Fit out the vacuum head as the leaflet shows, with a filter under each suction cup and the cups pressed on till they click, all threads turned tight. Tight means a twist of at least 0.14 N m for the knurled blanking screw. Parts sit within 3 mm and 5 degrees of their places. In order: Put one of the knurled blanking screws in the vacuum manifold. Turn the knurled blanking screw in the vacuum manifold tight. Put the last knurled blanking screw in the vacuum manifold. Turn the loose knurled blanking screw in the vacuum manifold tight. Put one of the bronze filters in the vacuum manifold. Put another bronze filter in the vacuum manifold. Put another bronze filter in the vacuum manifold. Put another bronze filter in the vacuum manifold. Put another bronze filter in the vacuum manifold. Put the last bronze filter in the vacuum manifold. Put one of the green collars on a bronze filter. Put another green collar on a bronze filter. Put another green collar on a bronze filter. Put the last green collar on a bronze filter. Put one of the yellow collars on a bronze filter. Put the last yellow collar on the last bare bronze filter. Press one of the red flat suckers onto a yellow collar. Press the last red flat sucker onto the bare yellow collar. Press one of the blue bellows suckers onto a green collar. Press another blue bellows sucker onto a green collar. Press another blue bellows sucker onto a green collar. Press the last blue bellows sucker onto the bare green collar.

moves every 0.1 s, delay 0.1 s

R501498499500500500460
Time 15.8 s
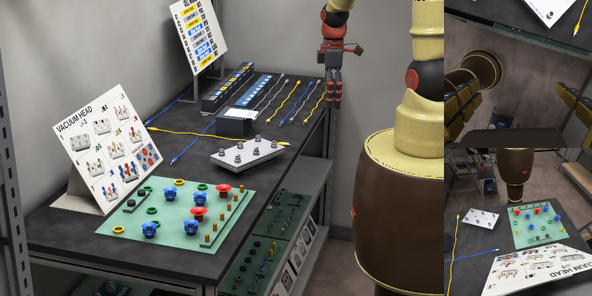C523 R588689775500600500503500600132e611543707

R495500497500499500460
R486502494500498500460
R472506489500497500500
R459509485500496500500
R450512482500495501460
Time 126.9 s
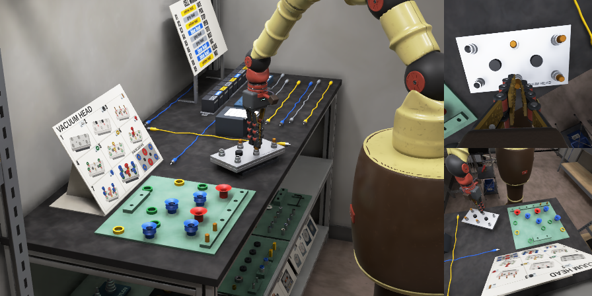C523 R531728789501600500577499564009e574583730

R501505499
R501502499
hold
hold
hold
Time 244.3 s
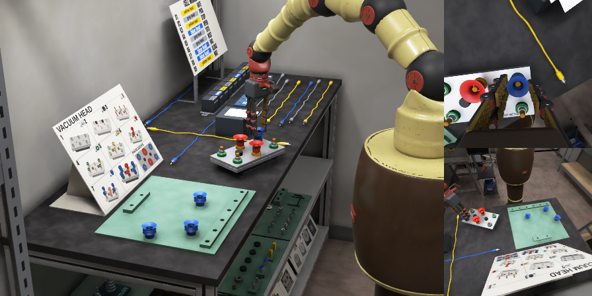C523 R534729818500600500579500561038e577599744

R502505497
R502502497
R502499498
R502497498
R502495498
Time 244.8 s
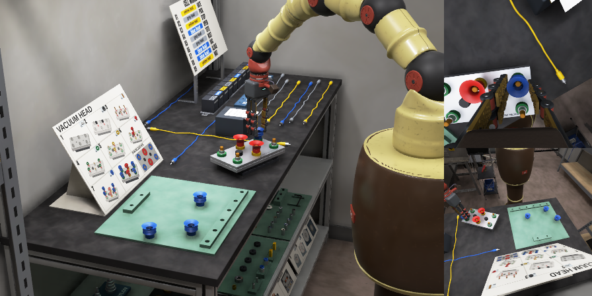C523 R534729818500600500579500561038e577599743

R502494498
hold
hold
R502496498500500500513
R502498498
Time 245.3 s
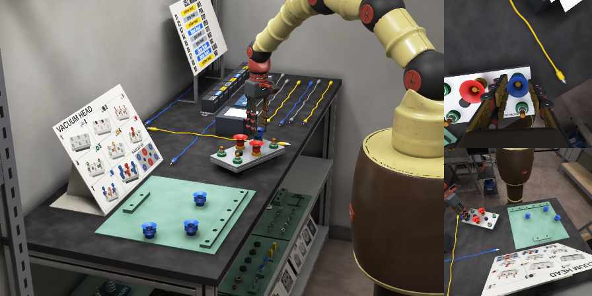C523 R534729818500600500579500561038e578598743

hold
hold
hold
hold
hold
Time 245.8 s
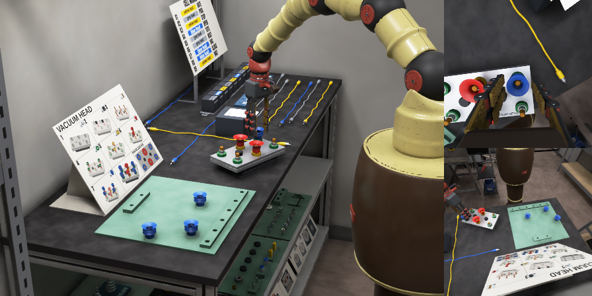C523 R534729818500600499579500561051e577598743

hold
R501488498
R500479496
R496473489
R491476477500500500503
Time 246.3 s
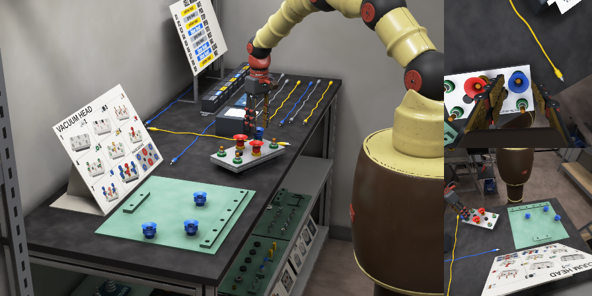C523 R534723817500600500579500561051e578593741

R483483463
R478491453
R476499447
R475502447499501500500
R476505447
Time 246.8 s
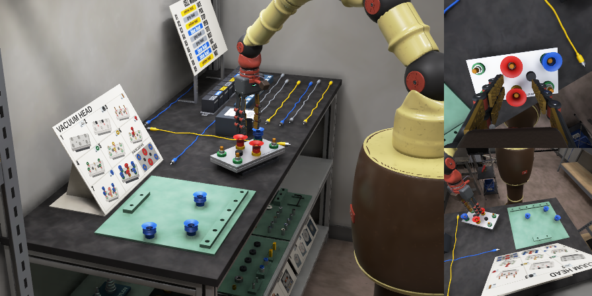C523 R522719794500600500579500561054e572582729

R476505447
R476504447
R476504447
R476504447
R475504447500501500500
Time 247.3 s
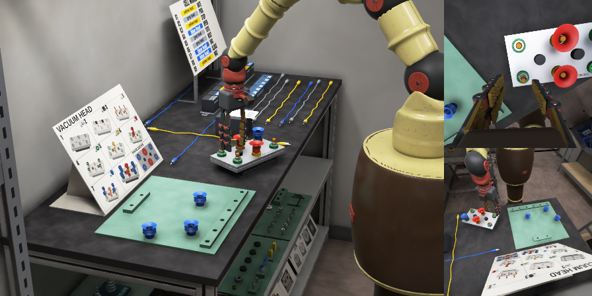C523 R509723768500600500580500560054e563578716

R476504447
R475504447
R476504447
R476505447
R476505448
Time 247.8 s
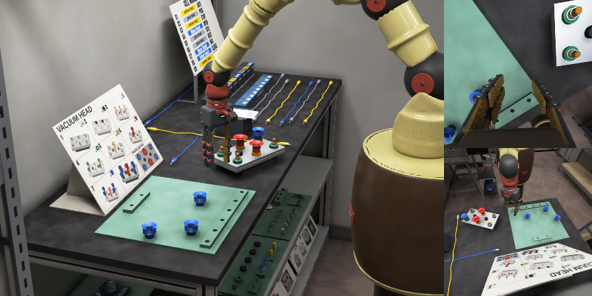C523 R496726741501600501580499560054e554577703

R476506448
R478508453
R482510460
R489512474
R495512486
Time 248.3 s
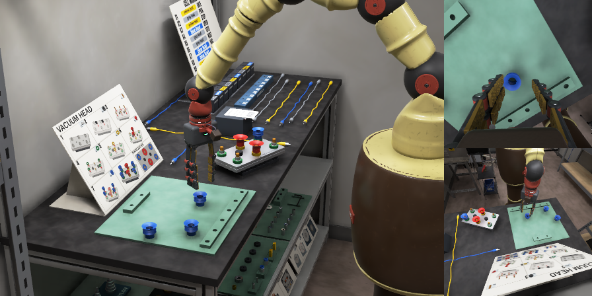C523 R486731720501600501580499560054e547580691

R499507496
hold
hold
hold
R501503498
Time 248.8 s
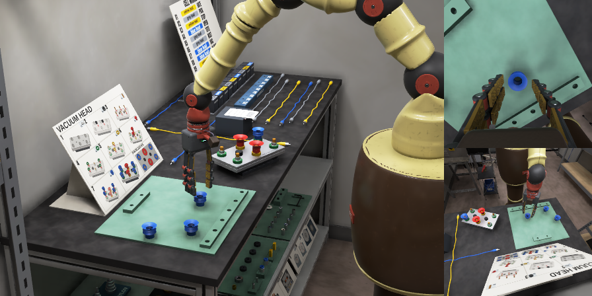C523 R485734719501600500580499560054e546582691

R501509498
R501512498
R501510499500501501460
R502508499500501501460
R502505499500500500460
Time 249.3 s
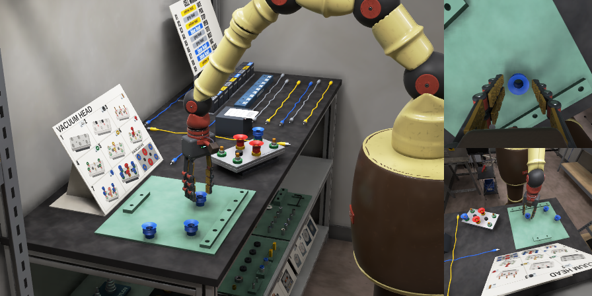C523 R485739718500600500581500559054e544586692

hold
R500499499500500500460
R501498499500500500460
R501498499500500500490
R501499499500500500490
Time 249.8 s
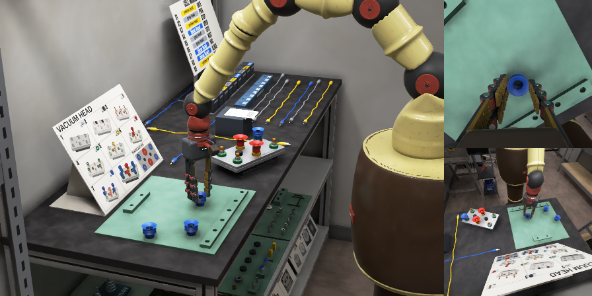C523 R485740718501600500581500559038e544587692

R501499499500500501490
hold
hold
hold
hold
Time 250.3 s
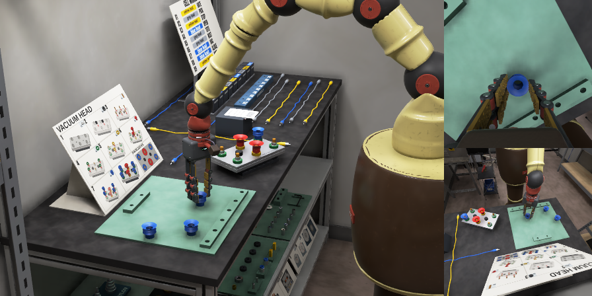C523 R485740718500600499581500559038e544587692

hold
R501489500
R503478502
R507464508
R515460515500500499500
R521462527
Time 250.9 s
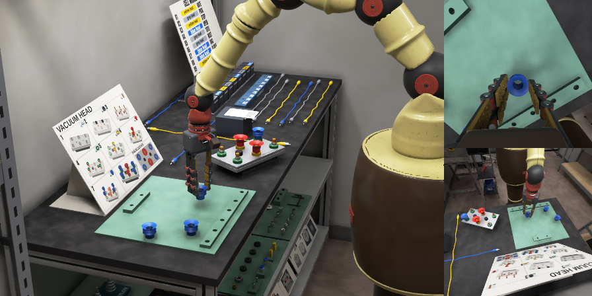C523 R487731721499600500581501559038e549578693

R528471536
R532482542
R533489545
R533493545
R534494545
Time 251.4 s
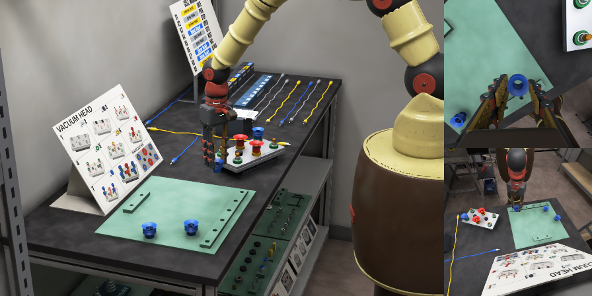C523 R501720741500600499580501559038e560571703

R534494544
R535494544
R534494544
R534494545
R533494545501500500500
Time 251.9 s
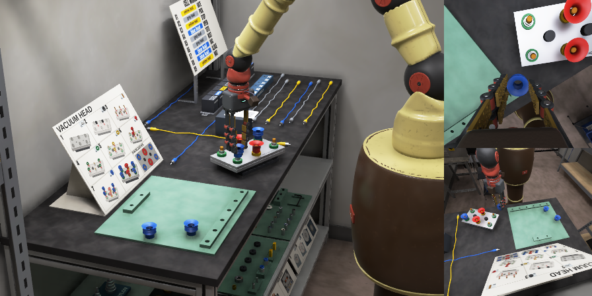C523 R518718764500600499580501559038e570571715

R533493545
R534494544
R534495544
R534496545
R533496544
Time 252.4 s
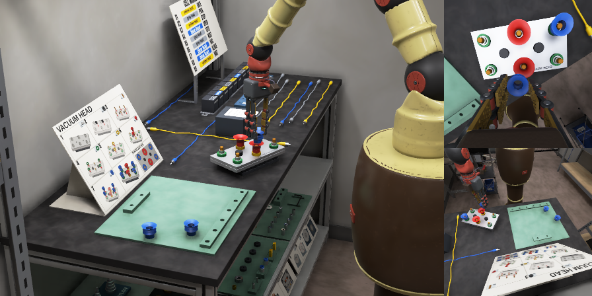C523 R535716787500600499581501559038e580573727

R530500539
R526503532
R517507520
R509509509
R503508501
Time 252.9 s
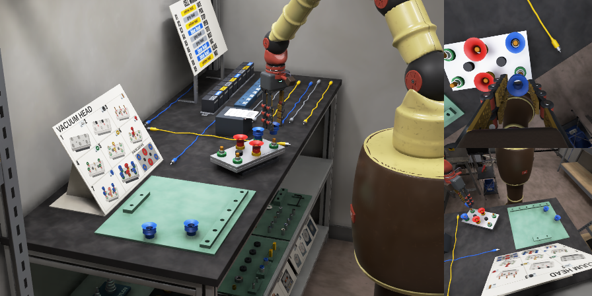C523 R547718804500600499581501559038e585579735

R501505499
R500501499
R501500499
hold
hold
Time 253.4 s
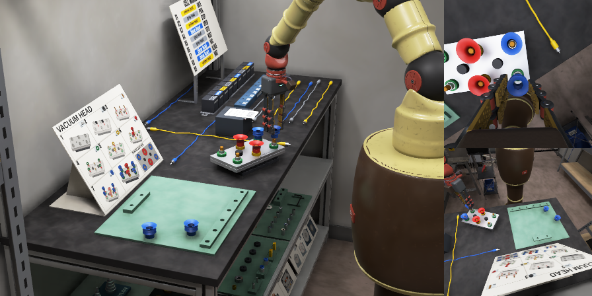C523 R547721804500600499581500559038e585580736

hold
R500501498
R500504498
R500507498
R501508499
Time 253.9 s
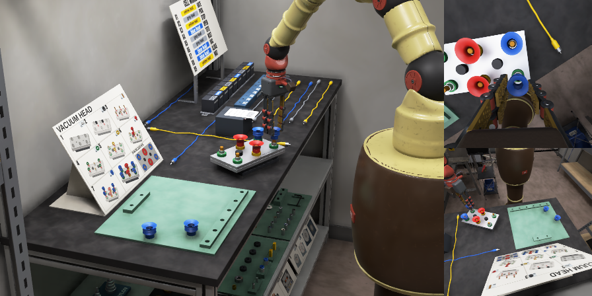C523 R547723804500600499581500559038e584582736

R501508499
R502508499
R501506499
R501504499
R501501499
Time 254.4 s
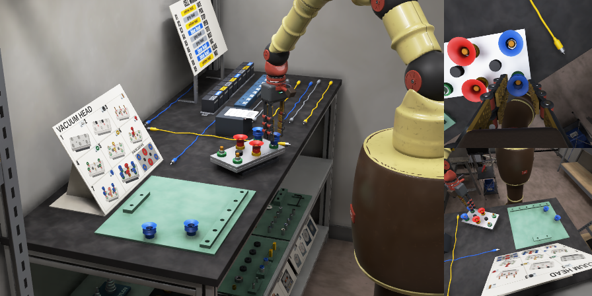C523 R547728804500600499581500559038e583585738

hold
hold
R501503499
R501506499
R501509499
R501511498
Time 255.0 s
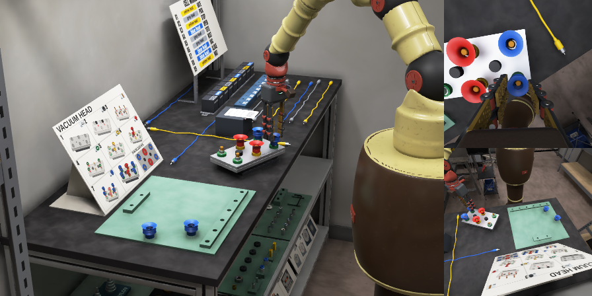C523 R547728804500600500581500559038e583586738

R501511498
hold
hold
hold
R502504497
R502501497
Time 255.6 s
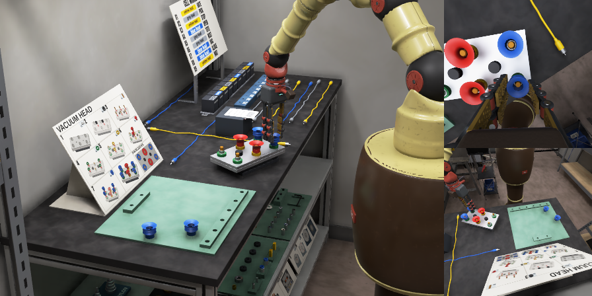C523 R547729804500600500581500559038e583586738

R502499497
R502497498
R502495498
R502494498
hold
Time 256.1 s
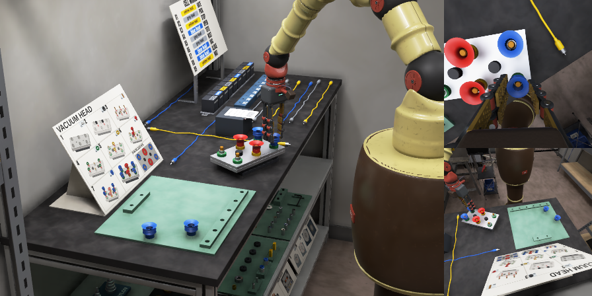C523 R547729804500600500581500559038e583585738

hold
R501496498500500500513
R501498498
hold
hold
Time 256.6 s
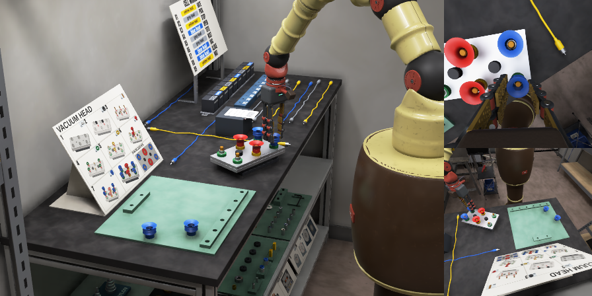C523 R547729804500600500581500559040e583585738

hold
hold
hold
hold
hold
hold
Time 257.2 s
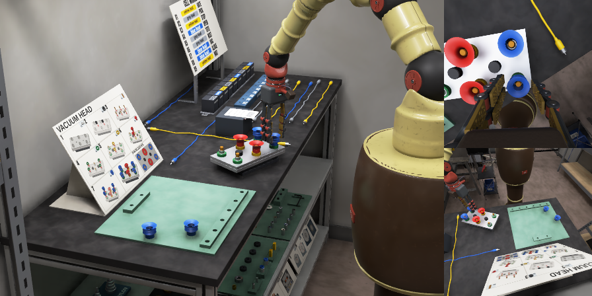C523 R547729804500600500581500559051e583585738

R501489499
R501479497
R496470490
R491470479500499500503
R483478465500498500500
R478488454
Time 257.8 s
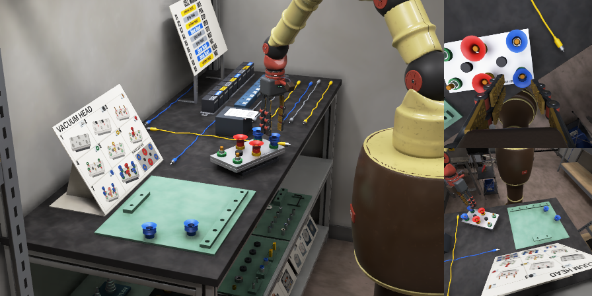C523 R545719801500600500580500560051e584578733

R475497448499498500500
R474500448499498500500
R475503448499498500500
R475504448499498500500
R475503448500497500500
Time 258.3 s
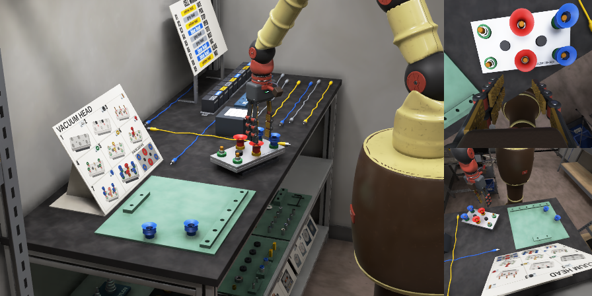C523 R531718773500600500578500562054e575569718

R475504447
R474504448499498501500
R474504448499498501500
R475504448499497500500
R475503448
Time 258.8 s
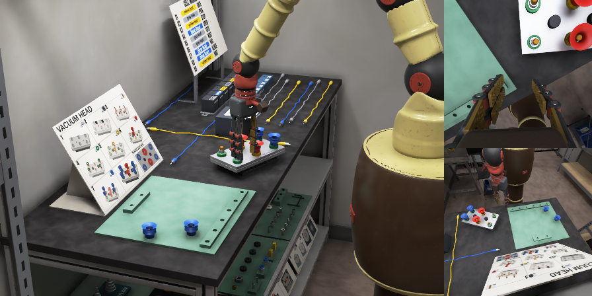C523 R517721747501600500575499566054e566568705

R475504448499498501500
R474504448499498501500
R475504448499497501500
R474503448
R475504448500498500500
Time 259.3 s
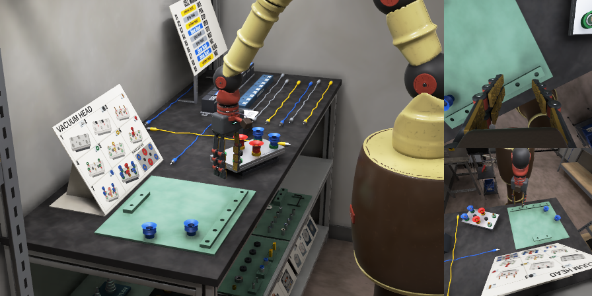C523 R504724721501600500573500569054e557569691

R474504448500498500500
R474504448499497501500
R474503448499498501500
R475504448499498501500
R475506449499498501500
